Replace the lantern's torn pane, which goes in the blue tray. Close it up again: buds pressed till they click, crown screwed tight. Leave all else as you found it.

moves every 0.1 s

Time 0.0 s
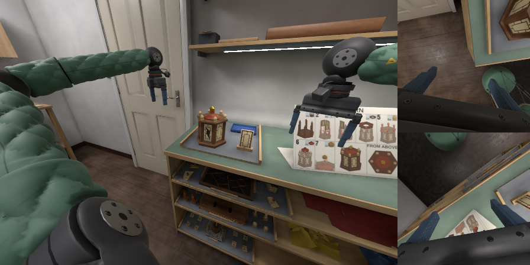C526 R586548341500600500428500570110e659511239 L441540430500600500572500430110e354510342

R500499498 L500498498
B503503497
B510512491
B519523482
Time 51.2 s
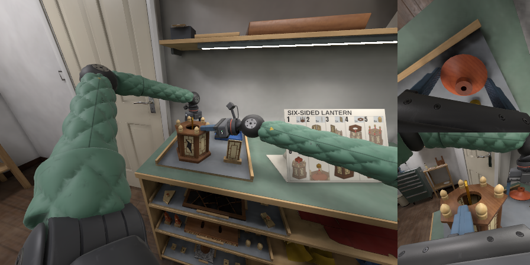C526 R498560387413523543544500590000e640552279 L486598469500600500585500553094e400507380

L500507498
L500501499500500500516
hold
hold
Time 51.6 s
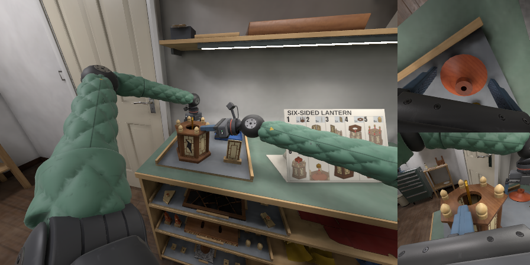C526 R498560387413523543544500590000e640552279 L486599469500600500585500553110e401508381

hold
hold
hold
L499488498
L500478497
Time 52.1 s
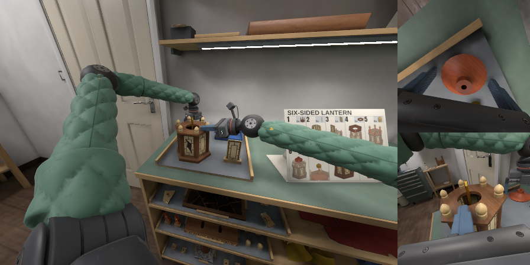C526 R498560387413523543544500590000e640552279 L486597469500600500585500553110e401507381

L502467489501504499500
L505463479500508500460
L507462469500510500460
L509464462500511500460
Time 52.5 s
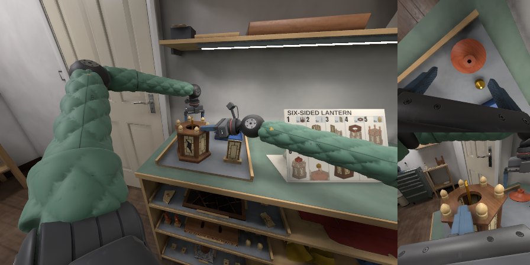C526 R498560387413523543544500590000e640552279 L488583460500600501590500543097e396504377

L509467458500511500460
L510468457499511500460
L511469456499511500463
L511470456499510500500
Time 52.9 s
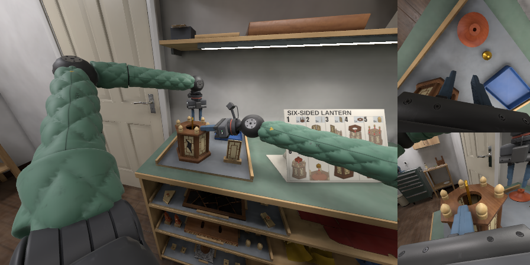C526 R498560387413523543544500590000e640553279 L493570442501600501596499528033e389501371

L511471455500510500500
L510472455500510500500
L511472454499510500500
L511473454499510500500
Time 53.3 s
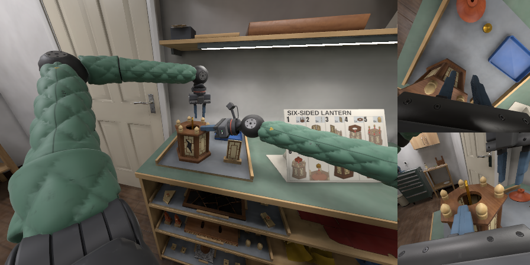C526 R498560387413523543544500590000e640553280 L497559424501600501599499514033e385498367

L511474455499510500500
L510475458499510500500
L506483473
L502494489
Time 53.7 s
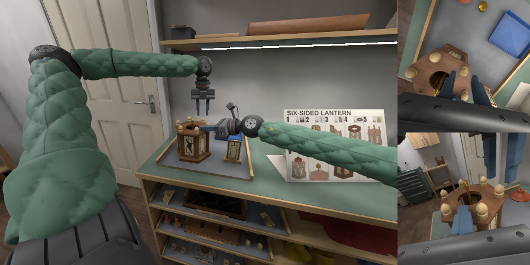C526 R498560388413523543544500590000e640553280 L501551411501600500600499504033e383495364

hold
L500499499500500500500
L500500499
L500506498
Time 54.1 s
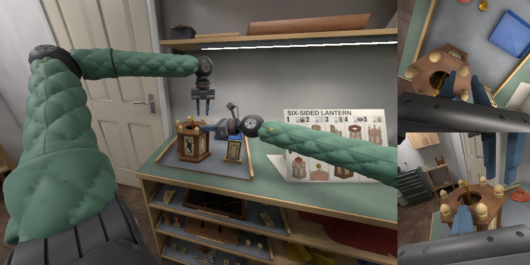C526 R498560388413523543544500590000e640553280 L501552411501600500600499504033e383495363

L500513499
L500516500500500501500
L500516499
L501512498
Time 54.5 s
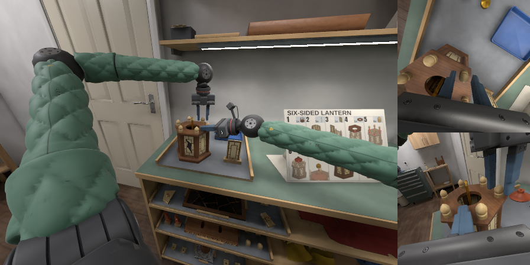C526 R498560388413523543544500590000e640553280 L501559411500600500600500504033e383497365

L500507499
hold
hold
L500498498500500500467
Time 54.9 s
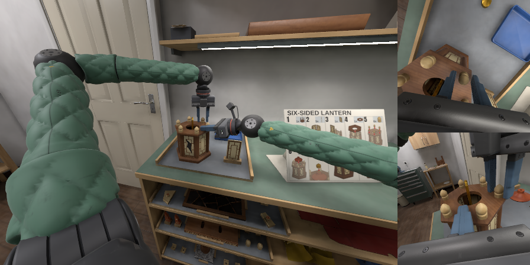C526 R498560388413523543544500590000e640553280 L501560411500600500600500504033e383497365

hold
hold
hold
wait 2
L500496499
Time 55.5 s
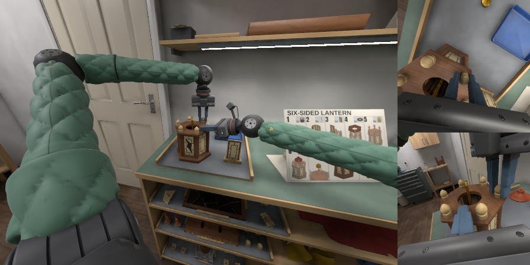C526 R498560388413523543544500590000e640553280 L501560411500600500600500504019e383498365

L500493499
L500490499
L500490499
L500494499
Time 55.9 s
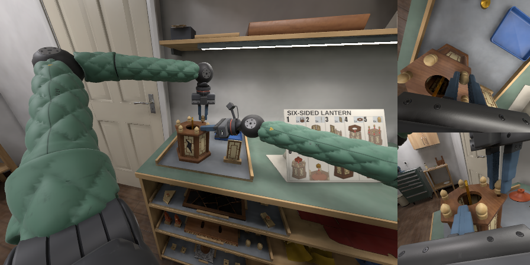C526 R498560388413523543544500590000e640553280 L501557411500600500600500504019e384496365

hold
hold
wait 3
L499499499
hold
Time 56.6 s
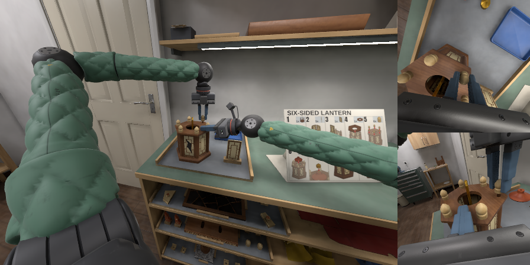C526 R498560388413523543544500590000e640553280 L501557411500600500600500504019e383496364

hold
L500499498
hold
L500495498
L500488499
L498480501500497500500
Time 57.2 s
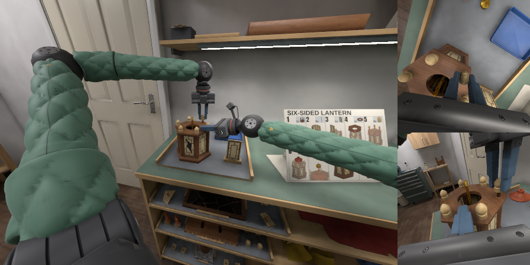C526 R498560388413523543544500590000e640553280 L501555411500600500600500504019e384496364

L494473506500490500500
L487478515500485500500
L479495525500482500500
L472514533500481500500
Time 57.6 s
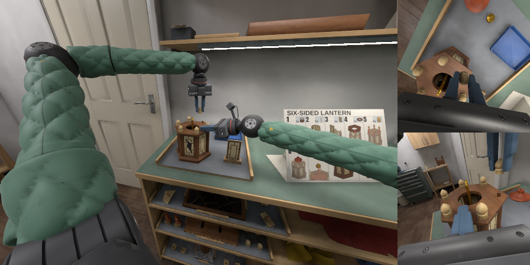C526 R498560388413523543544500590000e640553280 L496549417500600500597500523019e382494362

L470526534501483500500
L471532533501485501500
L473536532501485501500
L475539530501485500500
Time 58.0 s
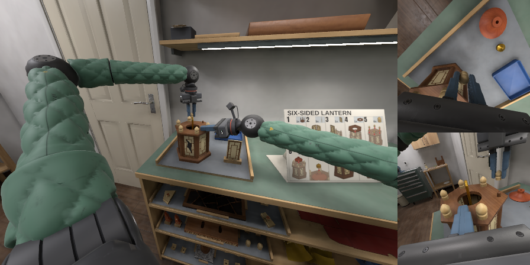C526 R499560388413523543544500590000e640553280 L484562432500600499589500545019e377503363

L476540527501486500500
L478544525500485500500
L482547520500485500500
L486549515501485501500
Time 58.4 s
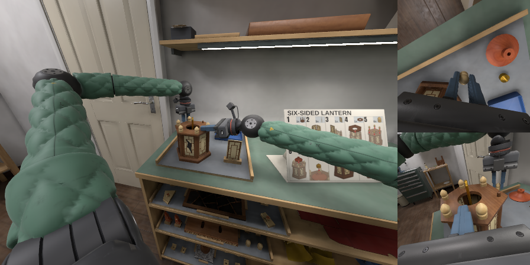C526 R499560387413523543544500590000e640553279 L475581442500600499578500563019e375512366

L491545509501487501500
L495538504501491500500
L498524501501496500500
L499512498
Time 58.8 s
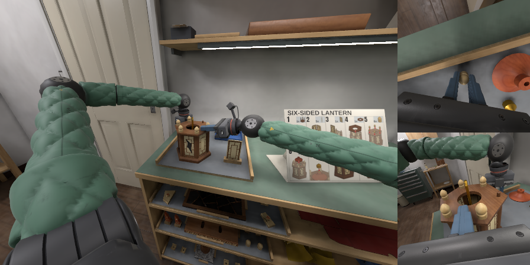C526 R499560387413523543544500590000e640553279 L472597445500600500569500573019e375517368

L500504498500500500500
L500500498500500499514e505500504
hold
hold
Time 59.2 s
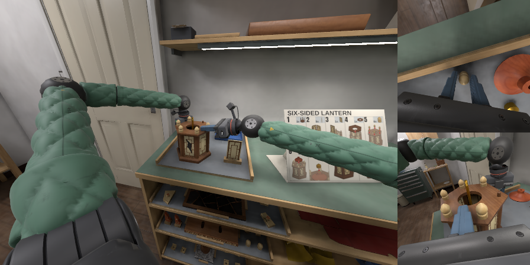C526 R499560387413523543544500590000e640553279 L472598445500600500568500573033e375517368

hold
hold
hold
hold
L500482499
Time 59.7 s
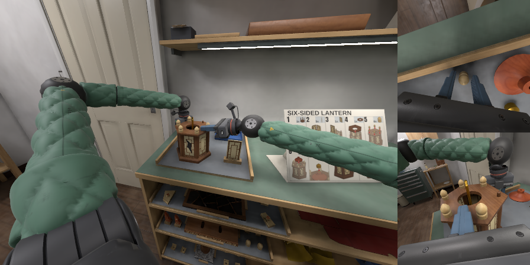C526 R499560387413523543544500590000e640553279 L472598445500600500568500573033e375517368

L500467498500501500500
L502457493500507500500
L504458486500513500500
L506459480500517501500
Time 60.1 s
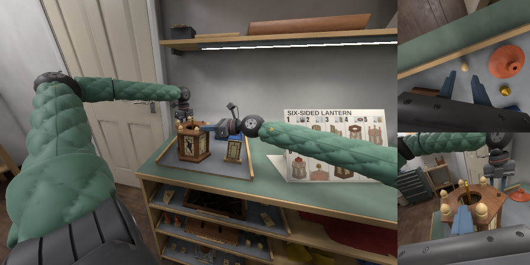C526 R499560387413523543544500590000e640553279 L473584443500600500575500566033e374513365

L507459475500518501500
L509460472500518500500
L510460470500518500500
L510461469499519500500
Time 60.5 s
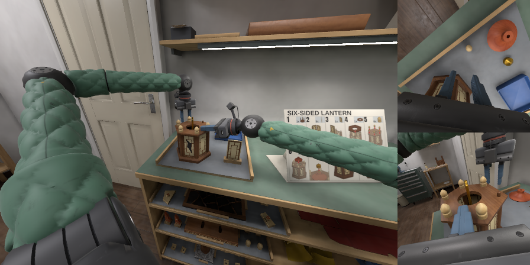C526 R499560387413523543544500590000e640553279 L477568432500600501590500544033e372509362

L510462469499519500500
L510467470500518500500
L509471472500518500500
L508480474499518500500
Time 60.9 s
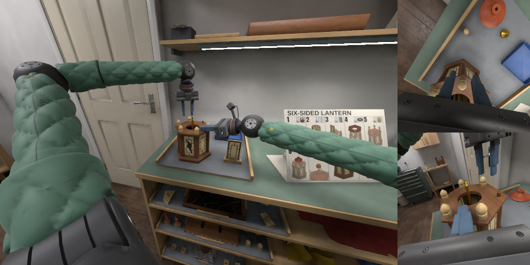C526 R499560388413523543544500590000e640553280 L481554420500600501598500519033e371506359

L506489480499516500500
L503496489500510500500
L501498495
hold
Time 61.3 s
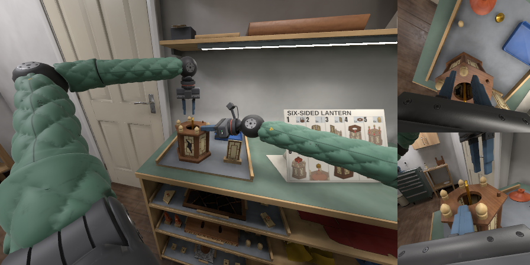C526 R499560388413523543544500590000e640553280 L483551415500600500600500503033e370506359

hold
L500506499
L500514499
L500518499
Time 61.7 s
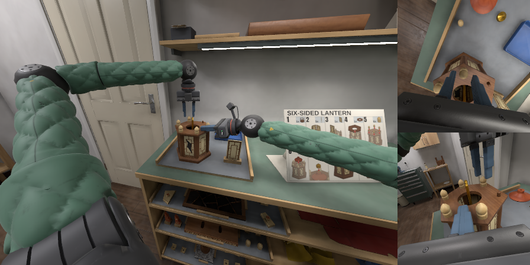C526 R499560388413523543544500590000e640553280 L483555415500600500600500504033e370508360

L500516498
L500511498
L500506498
L500502499
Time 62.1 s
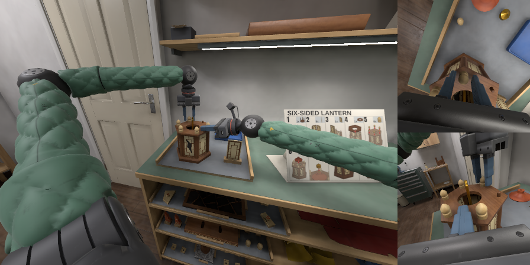C526 R499560388413523543544500590000e640553280 L483560415500600500600500504033e369511360

L499499499499500500500
hold
L500498499500500500467
hold
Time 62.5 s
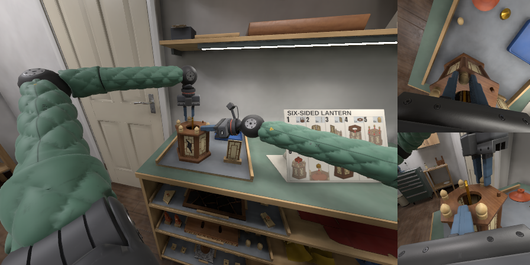C526 R499560388413523543544500590000e640553280 L483560415500600499600500504020e369511361

hold
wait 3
L500496498
L500493498
L500490498
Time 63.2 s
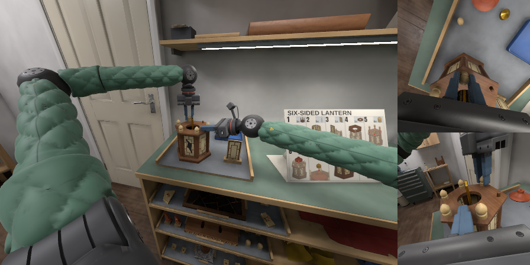C526 R499560388413523543544500590000e640553279 L483559415500600500600500504019e370510360

L500490499
hold
hold
L499499498
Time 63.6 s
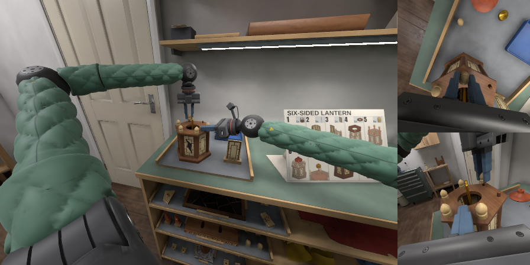C526 R499560388413523543544500590000e640553280 L483557415500600500600500504019e370509360

hold
L500497498
L500492499
L499486500500499500500
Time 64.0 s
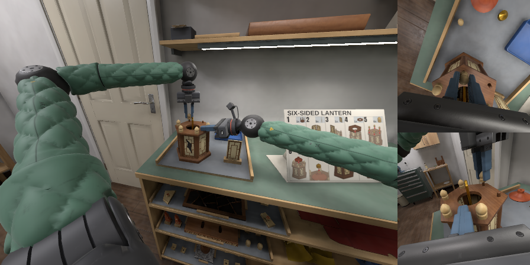C526 R499560388413523543544500590000e640553280 L483555415500600499600500504019e370509360

L496484503500493500500
L493488507500486500500
L490498512500483500500
L487508516500482500500
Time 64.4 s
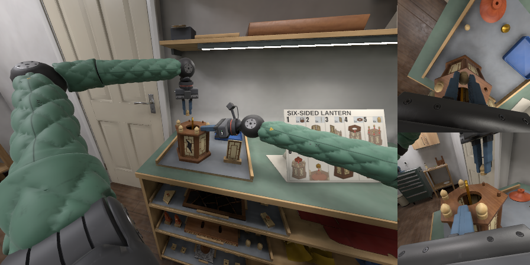C526 R499560388413523543544500590000e640553280 L480553419500600499597500522019e370506358

L485517520501481500500
L484521521501481500500
L485524518501482500500
L487527516500482501500
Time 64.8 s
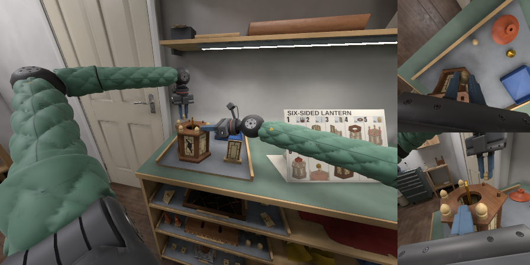C526 R499560388413523543544500590000e640553280 L474563428500600500588500548019e368510358

L490529513500482501500
L492530510501482500500
L493532507501482500500
L494533505500483500500e503506506
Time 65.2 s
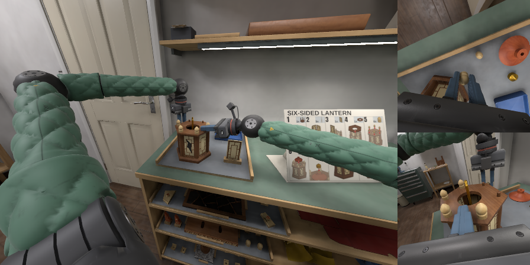C526 R499560388413523543544500590000e640553280 L470576432500600500572500569019e367512359

L496535504500482500500
L497534503501482500500
L498535501501482500500
L499533500500484500500
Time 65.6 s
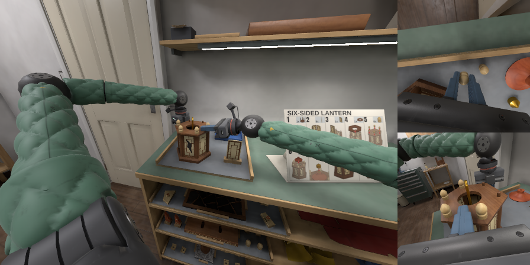C526 R499560388413523543544500590000e640553279 L469591434500600500552500585019e368514360

L499525499500490500500
L500517499
L500507499
L500501498500500500514
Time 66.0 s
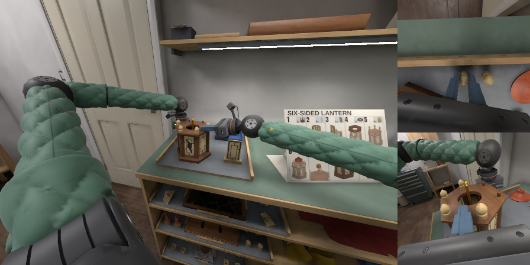C526 R499560387413523543544500590000e640553279 L469598434500600500547500588019e368516362

hold
hold
hold
hold
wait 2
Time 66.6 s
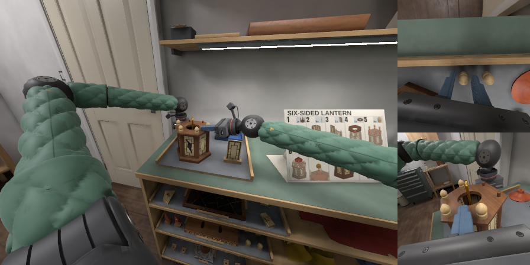C526 R499560388413523543544500590000e640553279 L469598434500600500547500588033e368517362

L500483499
L500467499501502500500
L500455497501507500500
L499453494500513500500
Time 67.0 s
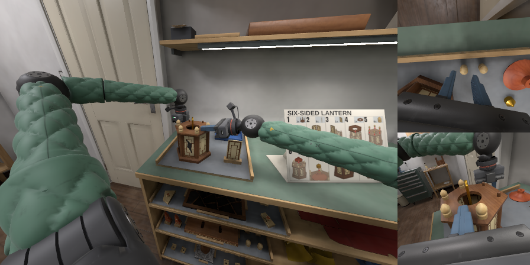C526 R499560387413523543544500590000e640553279 L469585433500600500552500585033e368513360

L500452490500517500500
L500453485500519500500
L500456478500519500500e497490491
L501458472500519500500
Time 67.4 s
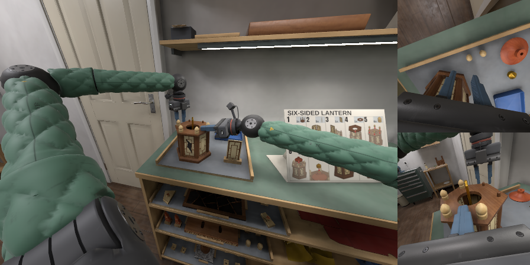C526 R499560387413523543544500590000e640553279 L470566426500600501573499568033e365508355

L501462466500518500500
L501466461499518500500
L501471459499518500500
L501474459500519500500
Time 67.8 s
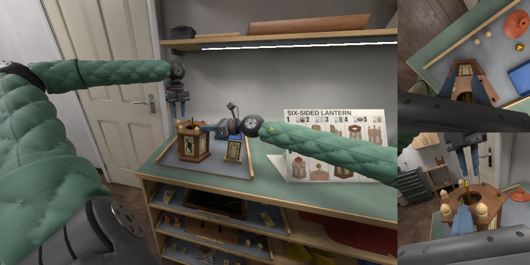C526 R499560388413523543544500590000e640553280 L470553411501600501589499546033e361506349

L501485465500518500500
L501496473499516500500
L500501485499510500500
L500500494
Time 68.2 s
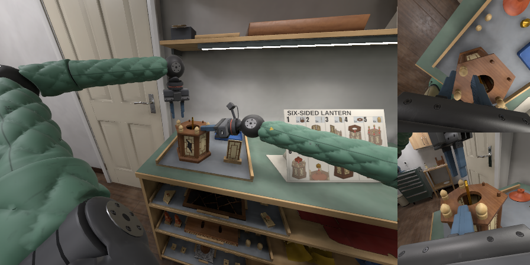C526 R499560388413523543544500590000e640553280 L471551402501600500596499529033e358509346

hold
hold
L500506499
L500514499500500501500
L500518498
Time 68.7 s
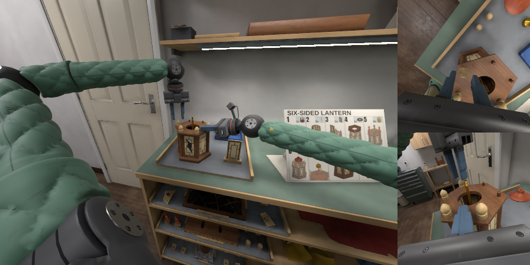C526 R499560388413523543544500590000e640553280 L471554402500600500596500529033e358509347

L500516498
L499511498
L500506499
L500502499
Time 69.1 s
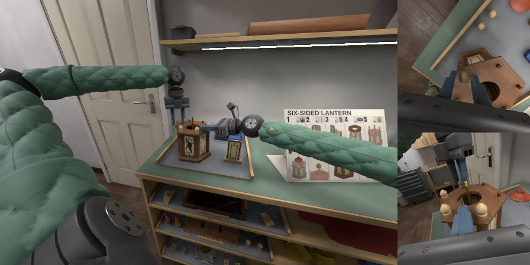C526 R499560388413523543544500590000e640553280 L471560402500600500596500529033e357511347

hold
hold
L500499499500500500467
hold
hold
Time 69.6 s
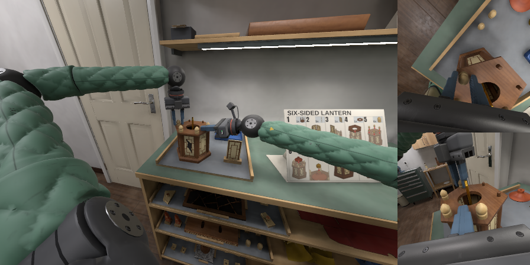C526 R499560388413523543544500590000e640553280 L471560402500600500596500529020e357511347

hold
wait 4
L500495498
L500493498
L500490498
